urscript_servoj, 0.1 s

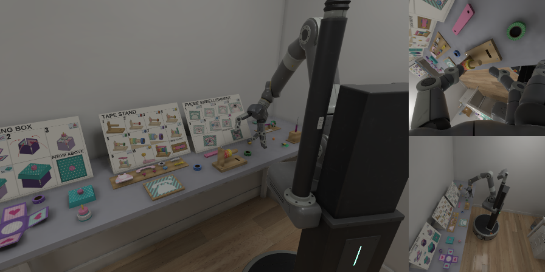R joints -11 16 -9 119 20 79 56, 448 180 141, -22 58 -78, -27 -81 -53, 56, tips 0 -41 176, 30 125 157, 0 38 178, -30 118 163. Torso joints 656. Base. Camera -572 516 583, 91 -12 -39, -13 -99 -1
servoj([-0.1836, 0.2718, -0.1570, 2.0792, 0.3464, 1.3846, 0.9761])
rq_move(162)
set_thumb([0.000, -0.041, 0.176])
set_index([0.030, 0.125, 0.157])
set_middle([0.000, 0.038, 0.178])
set_ring([-0.030, 0.118, 0.163])
set_torso([0.656])
set_base([0.000, 0.000, 0.0000])

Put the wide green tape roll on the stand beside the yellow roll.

servoj([-0.1698, 0.2319, -0.1325, 2.1063, 0.3413, 1.2638, 0.7477])
set_index([0.030, 0.124, 0.157])
set_ring([-0.030, 0.124, 0.156])
